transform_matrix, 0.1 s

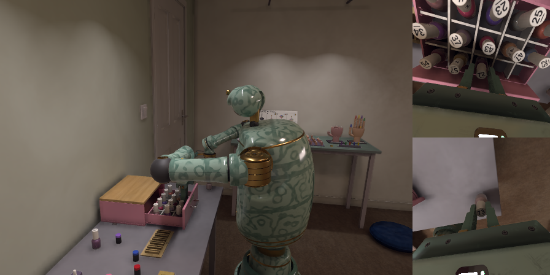R 341 -340 64, 0 0 -100, 1 -100 0, 20. L 406 -41 80, 0 0 -100, 1 -100 0, 31. Base. Camera 97 1113 661, 17 -96 -23, -98 -18 1
right matrix: 1.000 0.014 0.004 0.341 0.014 -1.000 0.001 -0.340 0.004 -0.001 -1.000 0.064; gripper: 0.020
left matrix: 1.000 0.012 -0.003 0.406 0.012 -1.000 0.003 -0.041 -0.003 -0.003 -1.000 0.080; gripper: 0.031
base: 0.000 0.000 0.000

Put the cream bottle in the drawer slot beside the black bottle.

right matrix: 1.000 0.014 0.005 0.341 0.014 -1.000 0.001 -0.340 0.005 -0.001 -1.000 0.084; gripper: 0.000
left matrix: 1.000 0.013 -0.002 0.406 0.013 -1.000 0.003 -0.040 -0.002 -0.003 -1.000 0.099
